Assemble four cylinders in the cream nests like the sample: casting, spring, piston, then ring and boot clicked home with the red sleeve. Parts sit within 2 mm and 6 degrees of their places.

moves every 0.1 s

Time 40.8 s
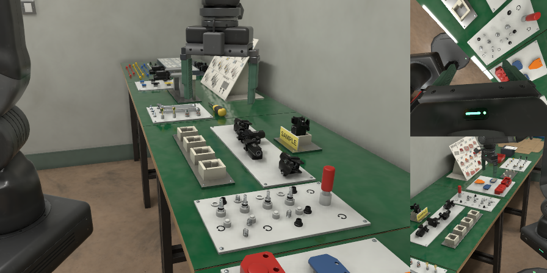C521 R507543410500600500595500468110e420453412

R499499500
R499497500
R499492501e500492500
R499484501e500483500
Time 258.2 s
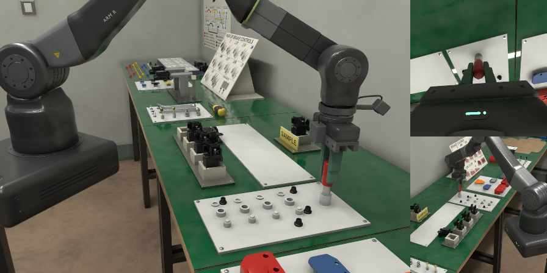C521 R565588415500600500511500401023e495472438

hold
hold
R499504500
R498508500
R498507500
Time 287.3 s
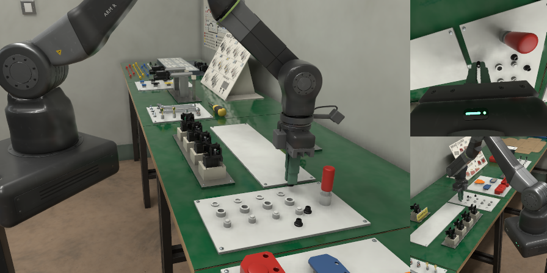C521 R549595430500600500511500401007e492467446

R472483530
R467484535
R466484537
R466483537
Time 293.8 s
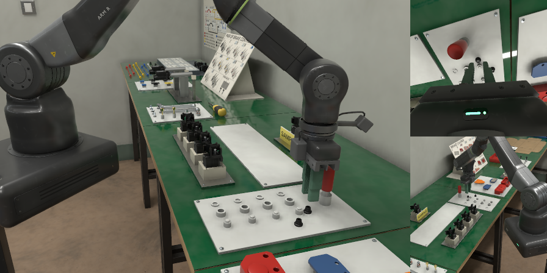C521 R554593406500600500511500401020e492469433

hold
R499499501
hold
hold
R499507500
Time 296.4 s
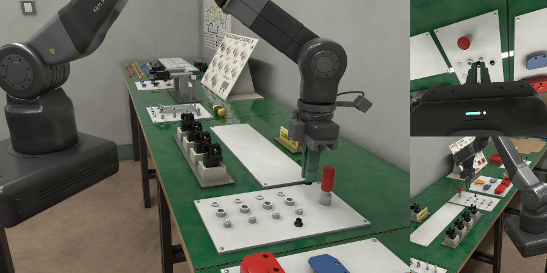C521 R551582409500600500511500401007e486461435

R472481533
R467493538
R466499540
R466500540
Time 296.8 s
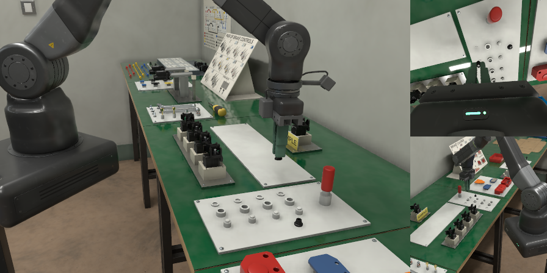C521 R538577425500600500511500401007e477451444

R466500540
R466499540
R466499539
R466500539
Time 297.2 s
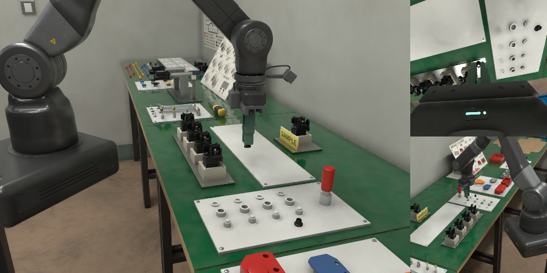C521 R524577443500600500511500401007e468445453

R466500540
R465499540
R466499539
R468500537
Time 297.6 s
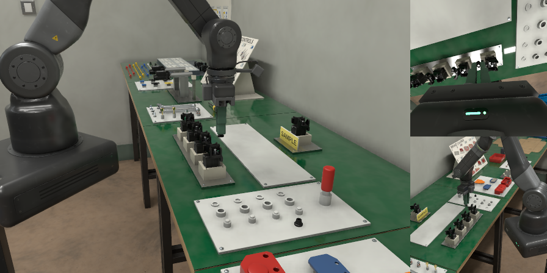C521 R509577461500600500511500401007e459440463

R474504530
R481508521
R490509510
R496507503
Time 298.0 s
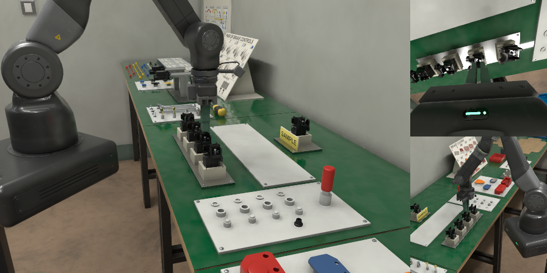C521 R501580470500600500511500401007e456440469

hold
hold
hold
hold
R500501500
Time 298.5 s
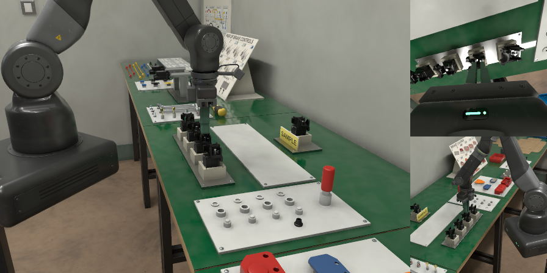C521 R501581471500600500511500401007e457440469

R500503500
R500503500
R499501500500501500509
hold
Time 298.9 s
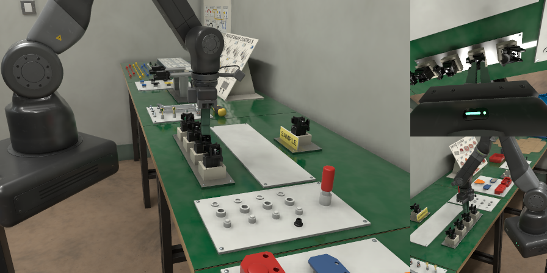C521 R501582471500600500510500401007e458441469

R499501499
hold
hold
hold
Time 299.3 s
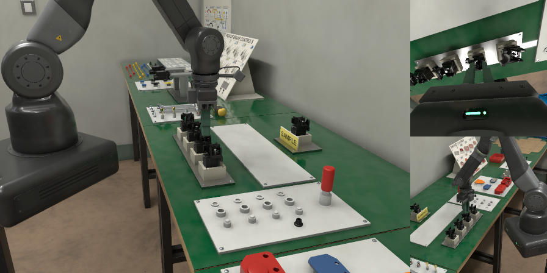C521 R501582470500600500510500400016e458441469

R499498500500500499503
R500491498
R503484493500499500500
R512487478
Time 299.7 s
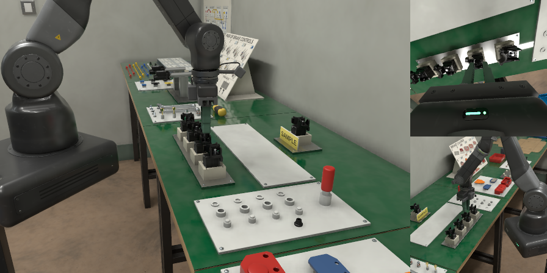C521 R502579469500600500511500401019e456439467

R522495463
R528499455
R528499453
R528500453
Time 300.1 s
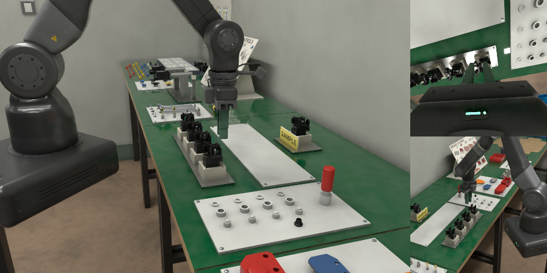C521 R513577451500600501511501401019e462441457

R528502453
R527506454
R526511455
R526514456
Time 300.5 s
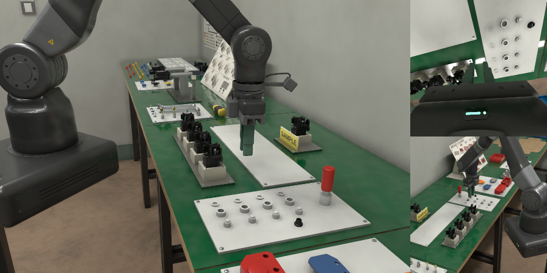C521 R525580430500600501511501401019e472447446

R527515456
R527516456
R526516456
R525515457
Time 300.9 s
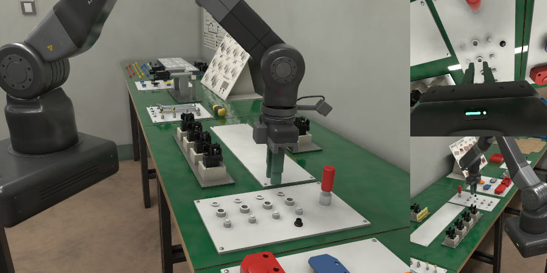C521 R537587410500600501511501401019e483458435

R524514460
R518510470
R511506481
R505502491
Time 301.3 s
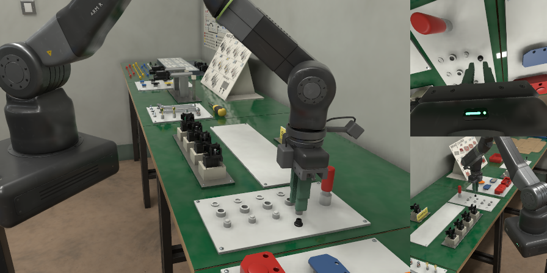C521 R545592396500600501511501401019e489466426

hold
R499500501
hold
hold
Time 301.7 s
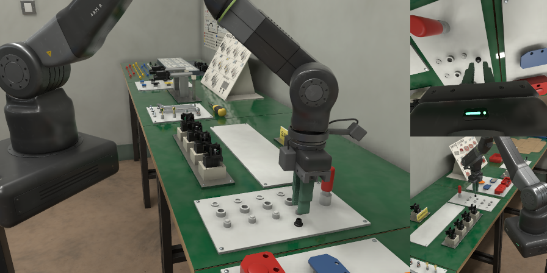C521 R546593396500600500511500401019e489467426

R499507501
R499515501
R499516501
R500512500
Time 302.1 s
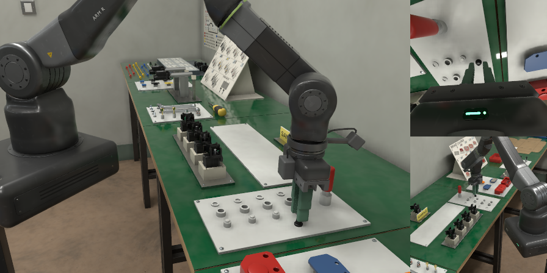C521 R546598396500600500511500401019e491470426

R499506500
hold
hold
R499499501500500500488
hold
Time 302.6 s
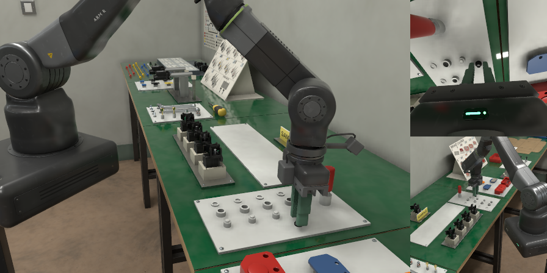C521 R546600396500600500511500401019e492471425

hold
hold
hold
hold
R499500500500500500497
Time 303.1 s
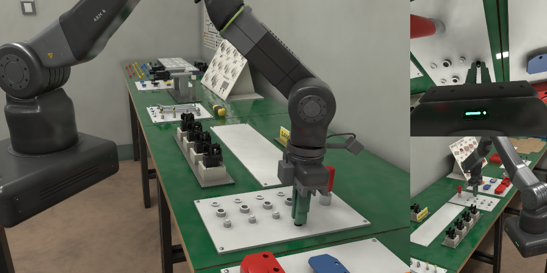C521 R546600396500600500511500401008e492471426

R499500500500500500497
hold
hold
R496491504
R491483510
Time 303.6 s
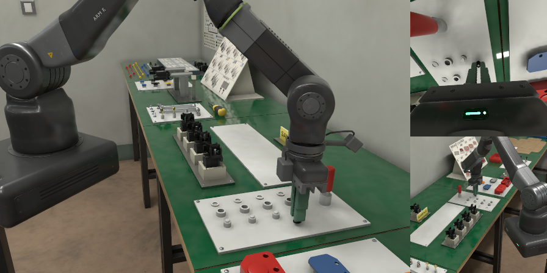C521 R545597397500600500511500401007e491470426

R482481523
R474483535
R469483541
R468483542
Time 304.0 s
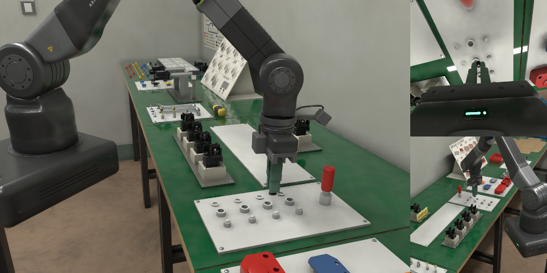C521 R533590412500600500511500401007e484459434

R468484542
R468484542
R468483541
R467483541
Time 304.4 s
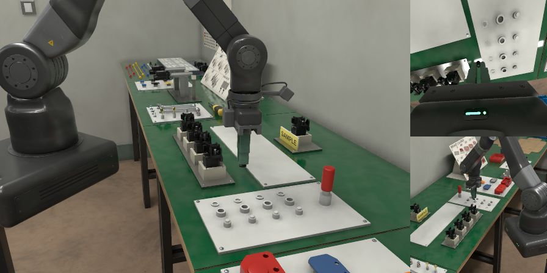C521 R520583431500600500511500401007e473448446

R468484542
R469486541
R475494532
R482502522
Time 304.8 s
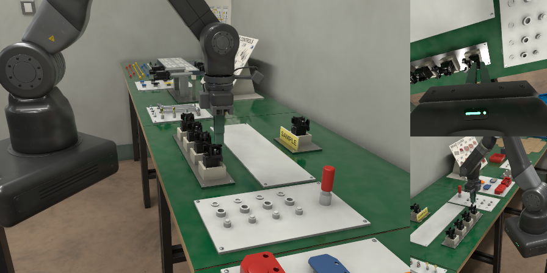C521 R508579447500600500511500401007e461441455

R491506512
R497506504
hold
R499501500
